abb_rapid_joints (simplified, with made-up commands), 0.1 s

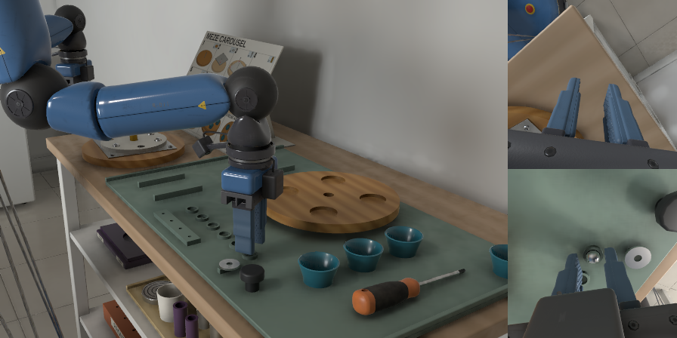R joints 41 5 95 0 -100 15, 370 -469 36, 0 0 -100, -83 -56 0, 28. L joints 25 -9 116 0 -107 -72, 344 339 72, -1 0 -100, 73 68 0, 29. Torso joints 818. Base. Camera -38 -1135 429, 50 80 -34, 85 -53 0
T_ROB_R: MoveAbsJ [41.2,4.6,95.0,0.2,-99.8,15.0], v10, fine, tool0;
T_ROB_R: g_MoveTo 28.2;
T_ROB_L: MoveAbsJ [25.0,-9.3,116.2,-0.3,-107.1,-72.3], v10, fine, tool0;
T_ROB_L: g_MoveTo 28.8;
Set_torso [817.9];
Set_base [0.0,0.0,0.0];

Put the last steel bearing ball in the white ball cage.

T_ROB_R: MoveAbsJ [41.2,4.5,93.3,0.2,-98.0,15.0], v80, fine, tool0;
Set_base [-0.1,0.1,0.0];
